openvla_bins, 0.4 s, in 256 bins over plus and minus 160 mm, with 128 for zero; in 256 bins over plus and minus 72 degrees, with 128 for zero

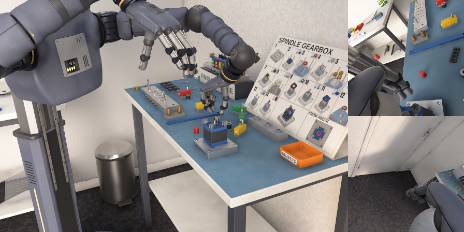R -15 -101 746, 5 92 38, 87 14 -47, 96, tips 15 -12 123, 21 106 124, 4 106 125, -13 107 122, -28 104 102. L 141 -21 1206, 4 92 39, 75 23 -63, 24, tips 15 -27 125, 24 -66 126, 6 -66 126, -10 -40 66, -21 -39 59. Base. Camera 575, -5 -92 -38

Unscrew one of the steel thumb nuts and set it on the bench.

128 128 128 128 128 128 255 128 128 128 128 128 128 128 128 128 128 128 128 128 128 128 131 140 129 128 132 130 64 128 128 128 128 128 128 128 128 128 128 128 128 128 128 128 128 128 128
